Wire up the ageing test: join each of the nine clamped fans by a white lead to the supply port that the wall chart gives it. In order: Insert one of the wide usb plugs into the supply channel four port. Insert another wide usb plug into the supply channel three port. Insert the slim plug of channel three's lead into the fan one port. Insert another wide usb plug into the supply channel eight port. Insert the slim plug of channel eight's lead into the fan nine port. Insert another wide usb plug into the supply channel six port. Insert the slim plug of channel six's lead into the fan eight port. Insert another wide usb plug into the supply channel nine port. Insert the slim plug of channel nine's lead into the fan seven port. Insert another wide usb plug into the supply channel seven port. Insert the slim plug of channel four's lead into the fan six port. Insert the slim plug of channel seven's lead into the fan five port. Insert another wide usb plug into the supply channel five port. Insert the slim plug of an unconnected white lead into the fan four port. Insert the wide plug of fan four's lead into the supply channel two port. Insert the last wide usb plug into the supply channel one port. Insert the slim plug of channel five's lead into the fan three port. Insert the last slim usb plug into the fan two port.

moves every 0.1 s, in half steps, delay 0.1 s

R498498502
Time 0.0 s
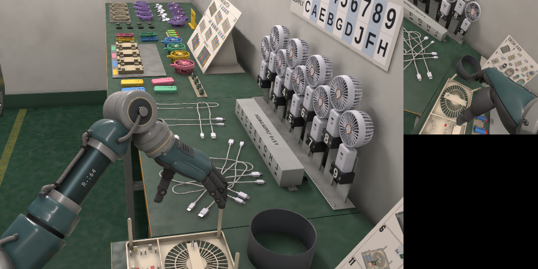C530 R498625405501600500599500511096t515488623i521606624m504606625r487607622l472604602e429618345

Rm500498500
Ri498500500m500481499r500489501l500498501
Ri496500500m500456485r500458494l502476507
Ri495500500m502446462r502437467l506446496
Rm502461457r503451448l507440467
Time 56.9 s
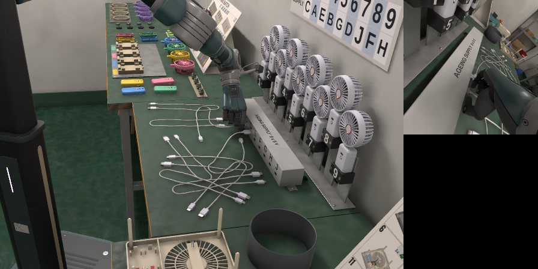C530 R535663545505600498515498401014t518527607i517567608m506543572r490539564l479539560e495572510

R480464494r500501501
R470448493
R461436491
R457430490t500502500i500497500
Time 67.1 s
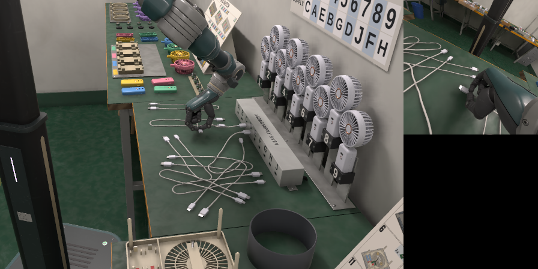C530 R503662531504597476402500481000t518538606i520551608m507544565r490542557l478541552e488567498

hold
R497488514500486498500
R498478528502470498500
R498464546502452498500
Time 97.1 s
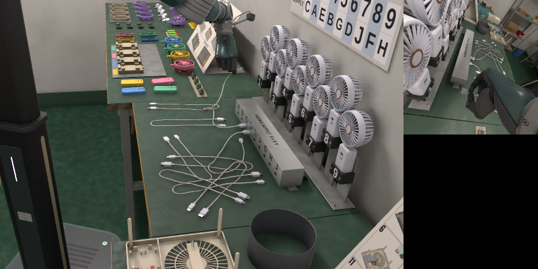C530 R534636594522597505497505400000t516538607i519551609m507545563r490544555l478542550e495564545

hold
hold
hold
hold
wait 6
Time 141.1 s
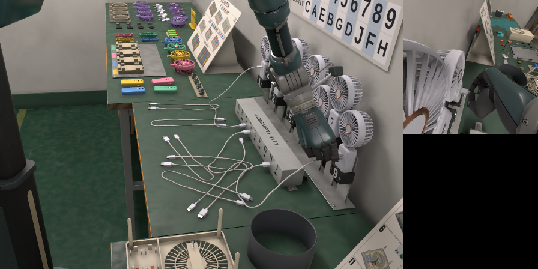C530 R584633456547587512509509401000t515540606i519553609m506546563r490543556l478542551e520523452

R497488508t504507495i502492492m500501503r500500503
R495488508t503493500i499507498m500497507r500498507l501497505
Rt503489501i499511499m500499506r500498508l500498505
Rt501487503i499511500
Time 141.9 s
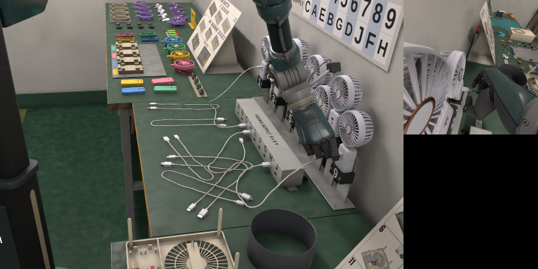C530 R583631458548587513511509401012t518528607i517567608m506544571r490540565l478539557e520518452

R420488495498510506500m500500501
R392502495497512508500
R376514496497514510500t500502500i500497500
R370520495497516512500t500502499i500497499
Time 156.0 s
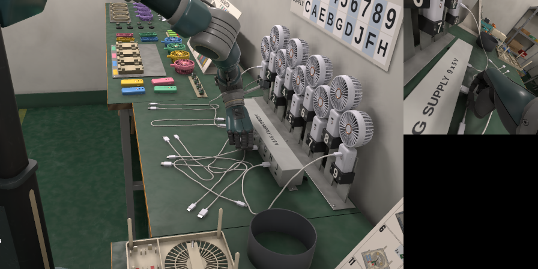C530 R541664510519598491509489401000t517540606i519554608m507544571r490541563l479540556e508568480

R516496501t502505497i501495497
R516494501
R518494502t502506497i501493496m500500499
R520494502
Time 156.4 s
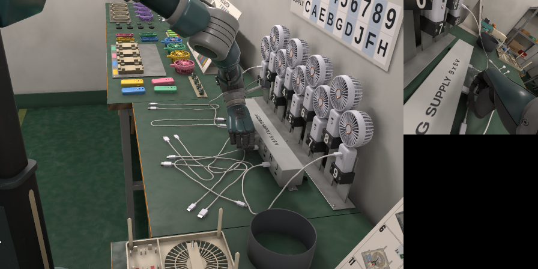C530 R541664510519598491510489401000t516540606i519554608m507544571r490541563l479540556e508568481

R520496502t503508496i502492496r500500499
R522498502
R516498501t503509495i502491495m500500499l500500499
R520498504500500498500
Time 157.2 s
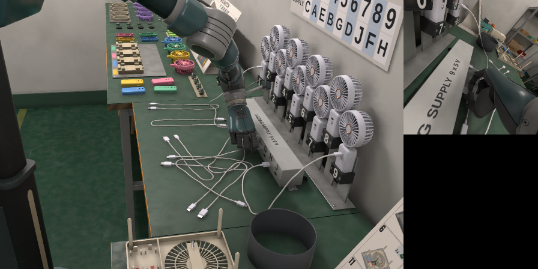C530 R542664510518598491509489401000t518540606i522554608m507544569r490541561l478540555e507568482

Rt502512493i500488492l501500499
hold
Rt504513492i503486492m500500499r499501499
R498500500500500500500t504510493i503488493m499500500r499500499
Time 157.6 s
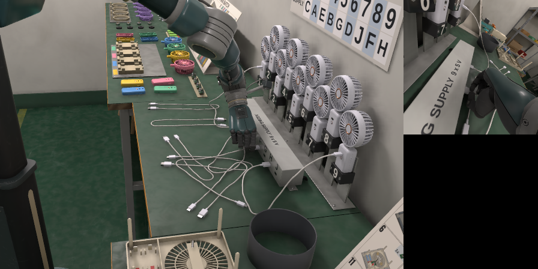C530 R543664510519598491509489401000t515541606i519554608m507544568r490541561l479540555e507568482

R498496498500500498500t503502497i501497496m499500502r500500502l500500502
R498496498t502492501i499507499m500501504r500499505l500499503
R498494498t502489501i499511500m500501504l500498503
Rt501487502i498511501m500500502r500499503l500499502
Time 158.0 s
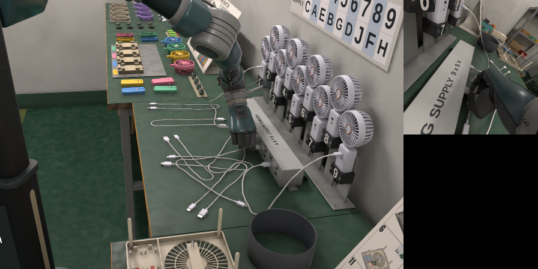C530 R543664510519598491509489401000t516537605i519558606m506544571r490541564l479539557e508568481

Rt502490502i499506501m500500502l500500502
R496492498t501497500i500501500r500500501
R490480497t500501499i500499500m500500502
R475466482500502500500t500502499m500499501
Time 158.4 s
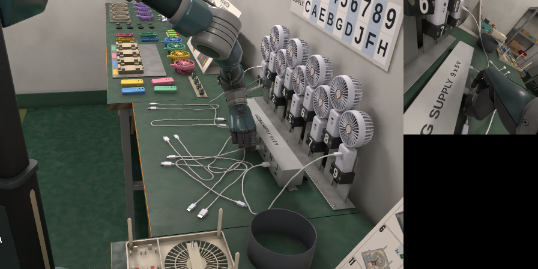C530 R543663510519598491509489401013t518527607i518566607m506544573r490540566l478539559e508567481

R453454458502506500500m500499501
R444456425504512498500
R451472393504520496500
R464488375506526497500t500502500i500499500
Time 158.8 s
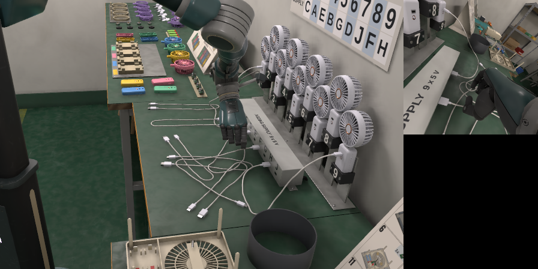C530 R533655499520598492503491400011t518528606i518565607m506543574r490540566l478539559e514559470

R473498367506530497500t500506498i501494498m500500499r500500499l501501499
R479500368506532497500t500501500i500498500m499500500r500500501l501500500
R479502368506532495500t500504499i501496499m500500499r500500499
R482510380506528495500t501511496i502490496m500500497r500500497l500500498
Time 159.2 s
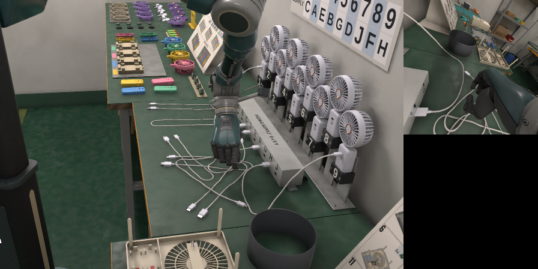C530 R528654471522597492481496402006t518532605i518562607m506543574r490540566l479539559e518545456

R484522398504524496500t500500501i500499500m500500501r500501500l500501500
R490532429502516498500i499504502r500500501l500500501
R495536467
R497530494500502500500
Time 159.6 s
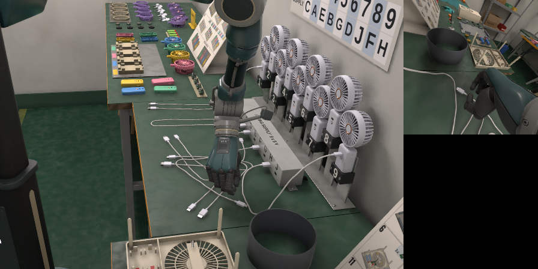C530 R526660452523597492467500406004t518533606i518561607m506543574r490540566l479539559e519538452

hold
hold
hold
hold
R500500500500502500500
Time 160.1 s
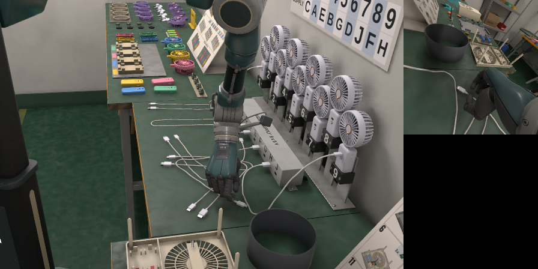C530 R526663452523597492466500406006t518532606i518562607m506543574r490540566l479539560e518542452

R502502498500506500500
R504504498500510500500
R504504496500510500500
R504504496500510500500
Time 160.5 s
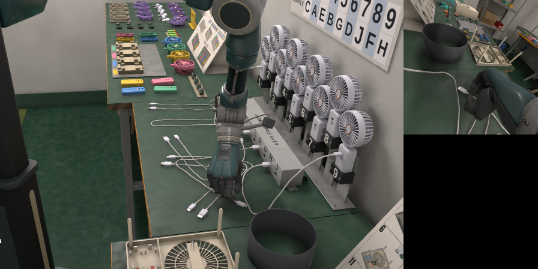C530 R527663452522597490462500408006t518532606i518562607m506543574r490540566l479539560e518542452

R504504496500510500500
R502506496500508500500
R498508496
R494508498
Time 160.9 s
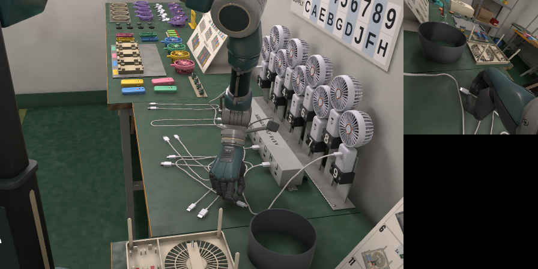C530 R528665451522597489456500410006t518532606i518562607m506543574r490540566l479539560e517544452

R494508498
R494506496
R494506496
R494508498
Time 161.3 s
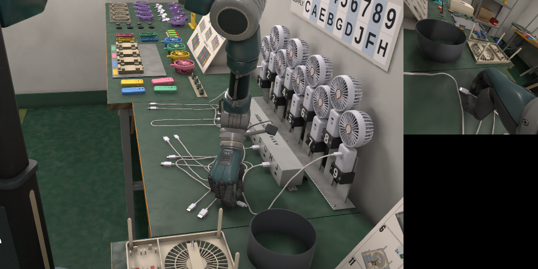C530 R527666450522597489456500410006t518532606i518562607m506543574r490540566l479539560e517545452

R494508498
R494506498
R494504498
R494504498
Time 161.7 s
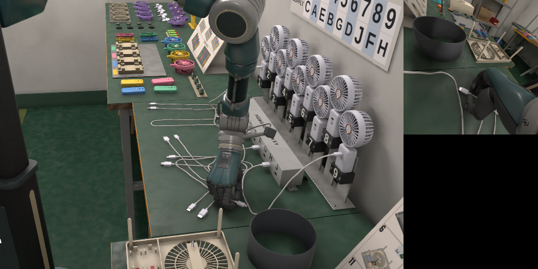C530 R527668450522597489456500410006t518532606i518562607m506543574r490540566l479539560e517547452

R494506498
R498498500
hold
hold
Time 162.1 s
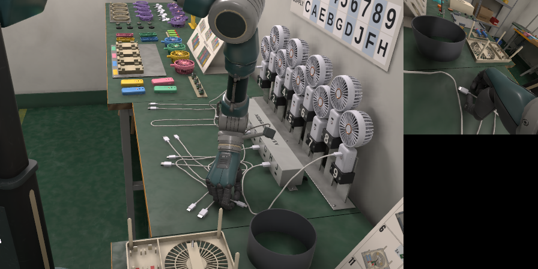C530 R526668450522597489456500410006t518532606i518562607m506543574r490540566l479539560e517547452

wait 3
R498502500
R498504500
hold
hold
Rt499504501i500495501
hold
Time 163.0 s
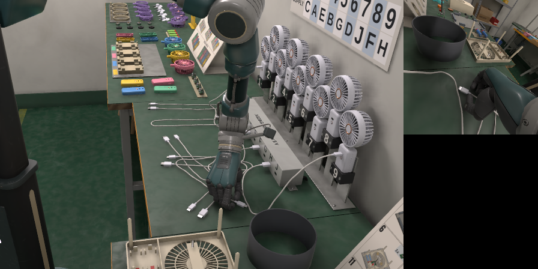C530 R526668450522597489456500410005t518532606i518562607m506543574r490540566l479539560e516547452

hold
Rt500502500i501495500
Rt500502500i501495500
Ri501495500
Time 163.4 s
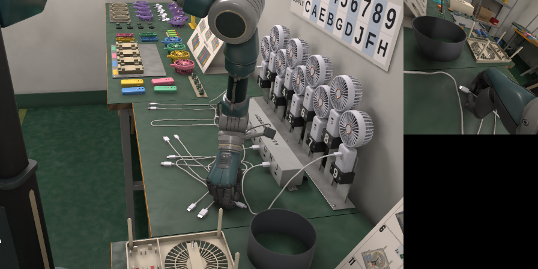C530 R526668450522597489456500410000t518536606i519556608m506543574r490540566l479539560e516547452

Rt500502499i500496498
Rt501511493i502488492m500500497r500500498l500501498
Rt503520487i504481486r500500497l501500497
Rt503521486i505480485m500500497r500500497l501500497
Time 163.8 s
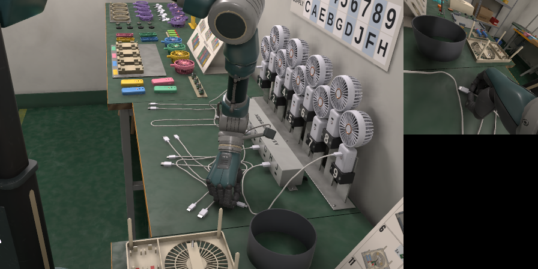C530 R526669450522597489456500410000t518538605i519552607m506543573r490540565l479539558e516547452

R498496500t503521486m500500497r500500497l501501497
R498490500t503522485m500500497r500500497l501500498
R498482498t503521486i504481486m500500497r500500497l500500498
R498476500t502517489i503484489m500500497r500500497l500500498
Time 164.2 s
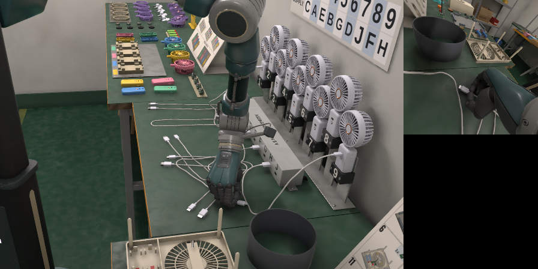C530 R526668450522597489456500410000t518539605i519551607m506543569r490540561l479540555e517547452

R498476500t502513492i503488492m500500497l500500498
R498474500t501511494i502489494m500500497r500501497l500501498
R496480500i502489493m500500497l500501498
R498488500m500501498
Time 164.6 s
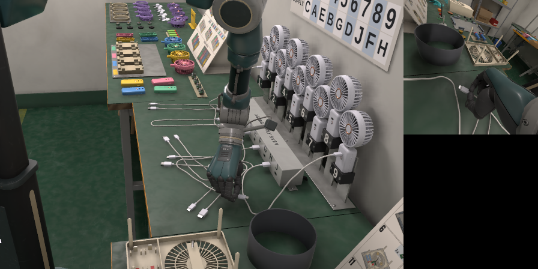C530 R526662450522597489456500410000t518538606i519551608m506543565r490541558l479540552e518542452

Rr499501499l500501499
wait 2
Rt501512493m500501499r500502499
hold
R498488500
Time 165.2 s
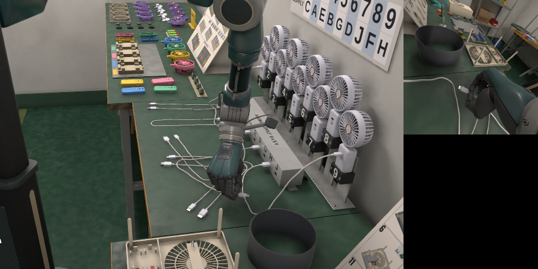C530 R526662450522597489456500410000t518538606i520551608m506545563r490543556l478541551e518540452

R500474502500498498500
R511456509499490492500
R525440516495478486500
R540424525494466479500
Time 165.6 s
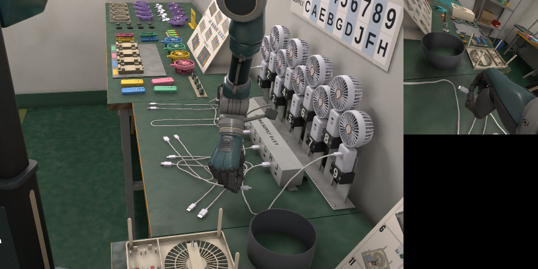C530 R529655451526596490461501408000t518538606i520551608m506545562r490543556l478541551e519536452

R551418532492458473500
R557418535494458471500
R561420535498460474500t502515492i503487491
R565424534500464480500t502514492
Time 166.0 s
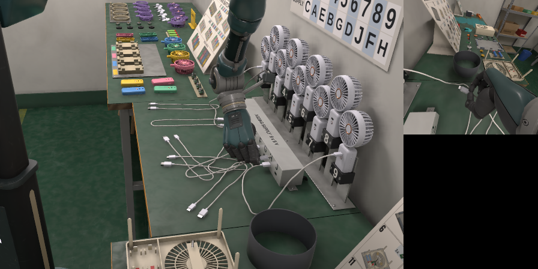C530 R541637458545589496489501401000t518538606i520551608m506545562r490543556l478541551e520525452

R567430534501472484500t501512493i502489492
R570436532501480490500
R570442532500484498500
R566456530499488510500
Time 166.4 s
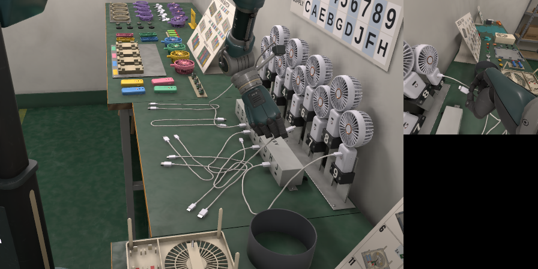C530 R556623466553584506509502400000t518538606i520551608m506545562r490543556l478541551e520513452

R556474523498490522500
R535496513497494530500
R514512505495498530500
R502514502498500518500
